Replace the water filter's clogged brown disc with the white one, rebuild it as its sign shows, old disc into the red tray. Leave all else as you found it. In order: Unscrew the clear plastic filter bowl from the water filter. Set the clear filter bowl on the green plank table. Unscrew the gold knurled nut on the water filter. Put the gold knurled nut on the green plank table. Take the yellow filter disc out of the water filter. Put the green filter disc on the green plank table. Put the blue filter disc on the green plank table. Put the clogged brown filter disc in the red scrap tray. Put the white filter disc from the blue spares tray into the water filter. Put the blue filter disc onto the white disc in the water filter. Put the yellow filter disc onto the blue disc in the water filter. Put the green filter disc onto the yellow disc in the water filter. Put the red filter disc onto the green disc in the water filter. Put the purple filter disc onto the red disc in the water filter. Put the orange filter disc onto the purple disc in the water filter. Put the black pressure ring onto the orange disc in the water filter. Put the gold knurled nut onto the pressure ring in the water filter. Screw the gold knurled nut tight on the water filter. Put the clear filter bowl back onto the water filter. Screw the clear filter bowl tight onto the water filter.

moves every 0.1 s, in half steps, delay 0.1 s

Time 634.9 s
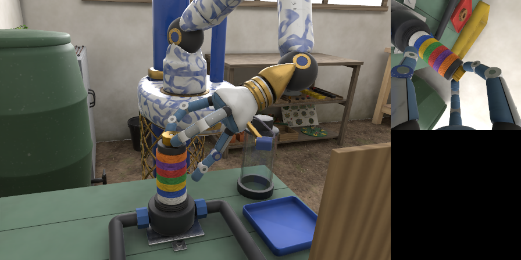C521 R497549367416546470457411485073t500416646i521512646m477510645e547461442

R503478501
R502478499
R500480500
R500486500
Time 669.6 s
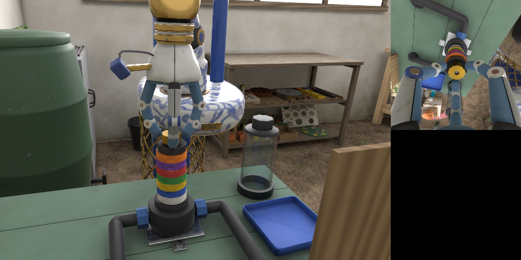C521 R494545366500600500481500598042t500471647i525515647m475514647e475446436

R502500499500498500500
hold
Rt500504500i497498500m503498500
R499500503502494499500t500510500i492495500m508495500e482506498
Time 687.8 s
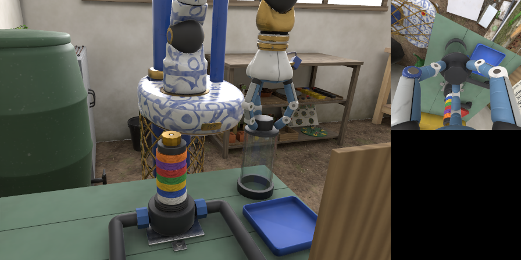C521 R541550399500600500518500402040t500473647i524514647m475515647e510435454

Rt500507497i490494496m510494496
Rt500516492i479488488m522487488
Rt500521490i474485484m526484485
R498494501t500522490i473485484m527484484
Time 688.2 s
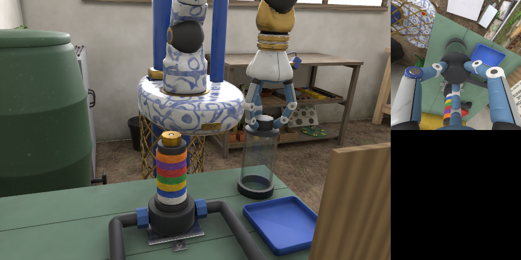C521 R541550399500600500518500402037t500474645i522513646m476514646e510435454

R498476501500492500500t500524488i471484481m530483481
R499452498500480500500t500527486i468482478m533481478
R499426498500456500500t500528485i467481477m534480476
R500410500501430502500
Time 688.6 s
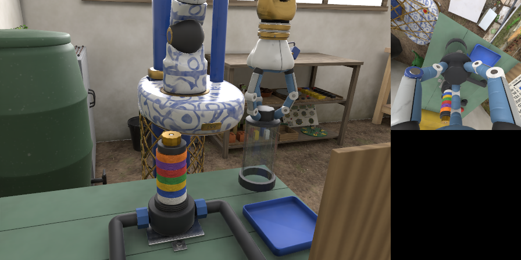C521 R540540399500600500535500406036t500474645i522513645m476514645e507433459

R496402498501414502500
R490402492500410500500
R477406484500404500500
R464414476501400502500
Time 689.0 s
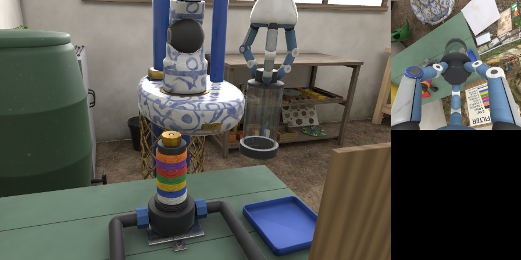C521 R538519397500600499586499449036t500475645i522513645m477514645e502431466

R451430464501400502500
R438442456501404502500
R429454450501408502500
R425460448501410502500
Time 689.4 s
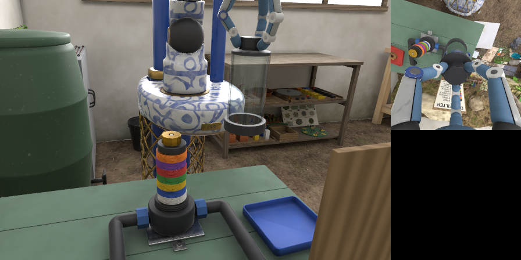C521 R525506388500600500598500519036t500475645i522513645m477514645e500431465

R424464446501412502500
R424464446501412502500
R425464448498412501500
R426464446498412501500
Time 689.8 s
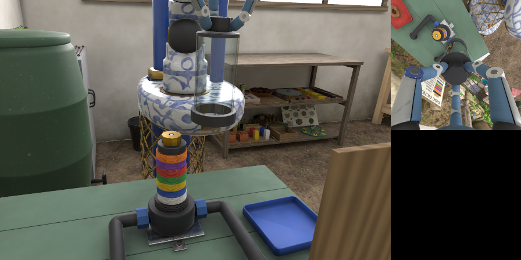C521 R509498376500600500566500575036t500475645i522513645m477514645e497433457

R429472450500410500500
R435484452501412502500
R457502469501432502500e473514472
R482518488500456500500e456508486
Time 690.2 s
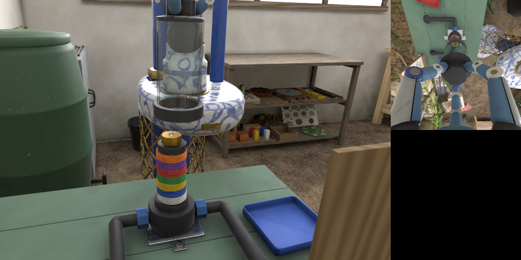C521 R496495366500600501511499599036t500475645i522513645m477514645e492437448

R493522497498468501500e437510493
R495518496498474501500e431514492
R498508497499484498500e457510494
Re484502499
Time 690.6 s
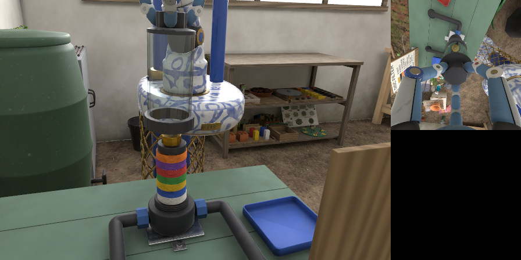C521 R494499365500600500492500600036t500475645i522513645m477514645e480439446

Ri468480477m534479476
hold
R500502500
R500514500
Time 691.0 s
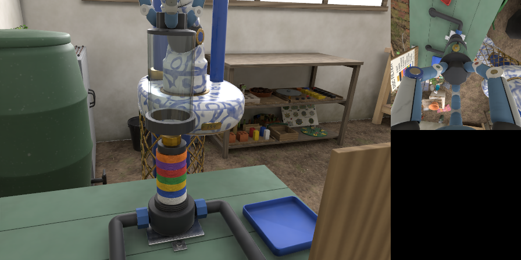C521 R494499366500600500492500600036t500474645i522513645m477514645e479439446

R498530501
R498546501
R500558500
R500564500
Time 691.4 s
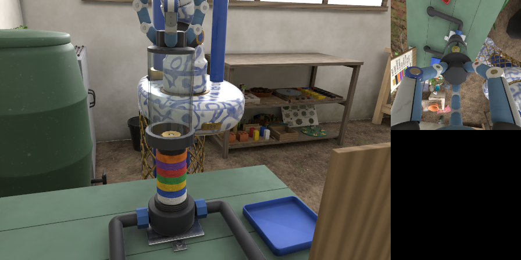C521 R494509366500600500492500600036t500474645i522513645m477514645e478439445

R500564500
R500564500
R500564500
R500560500
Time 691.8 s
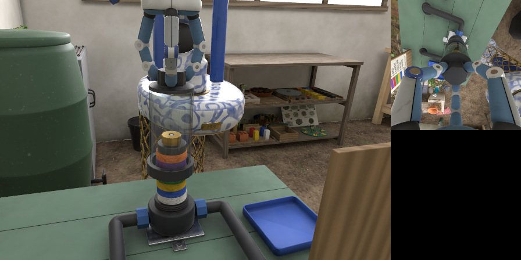C521 R494524366500600500492500600036t500474645i522513645m477514645e477441443

R500550500
R501536502
R500522500
R500514500
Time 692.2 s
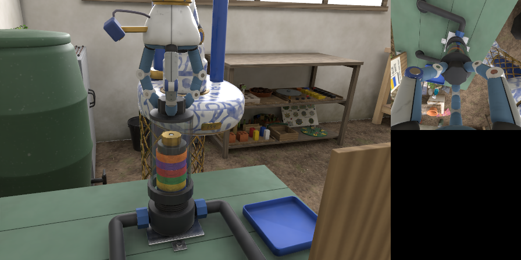C521 R494532366500600500492500600036t500474645i522513645m477514645e476443441

R500514500
hold
R500502500
hold
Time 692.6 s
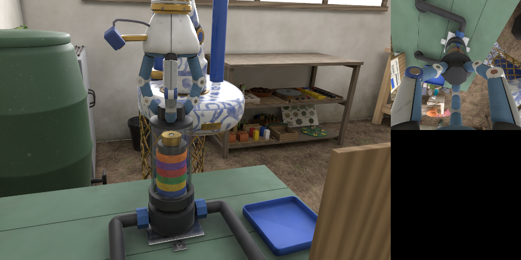C521 R494534366501600500492500600036t500475645i522513645m477514645e475443440

Ri468479477m533478476
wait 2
R502500499498508501500
R502500499498548501500
R502500499500592500500
R502500499500612500500
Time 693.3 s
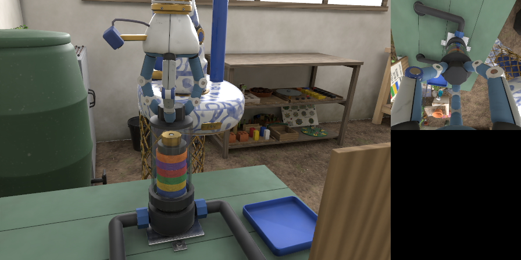C521 R494535366500600500516500599036t500475645i523512645m477514645e478442440

R502500499498618501500
R502500499498620501500
R502500499500618500500
R502500499499618498500i466481477m532478477
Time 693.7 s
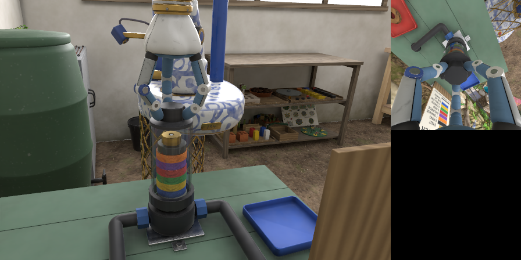C521 R494535366500600500586500551036t500474645i523512645m477514645e483441441

R502500499497620499500
R502500499498620501500
R501500497500618500500
R501498497499616498500
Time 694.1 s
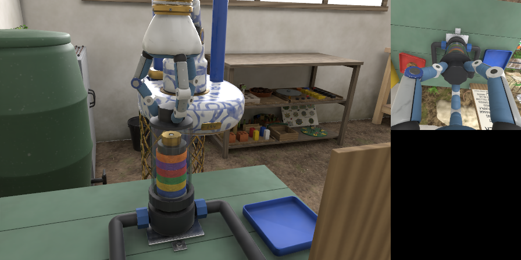C521 R494535366500600500594501466036t500474645i523512645m477513645e488441441

R501498497497618499500
R501500497498620501500
R500500500500618500500
R500498500497618499500
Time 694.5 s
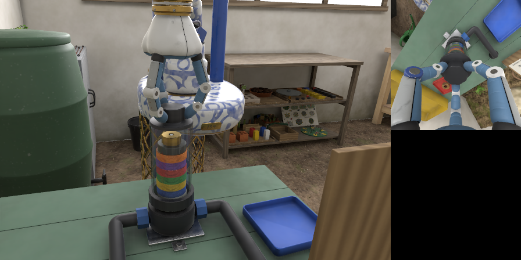C521 R494535366500600501533501406036t500474645i523512645m477513645e492440440

R500498500498618501500
R500498500498618501500
R500498500498616501500
R500498500498618501500
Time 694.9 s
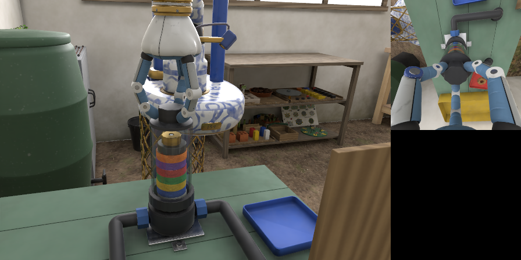C521 R494535366500600500448500414036t500474645i522512645m477513645e496440441

R500500500498618501500
R500498500498616501500
R500498500498616501500
R502500499498618501500
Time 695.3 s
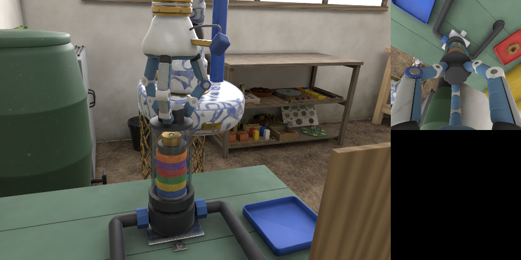C521 R494535366500600500401500485036t500474645i522512645m477513645e501441440

R503498501498618501500
R503498501498616501500e513502501
R501498502500616500500
R503498501500616500500
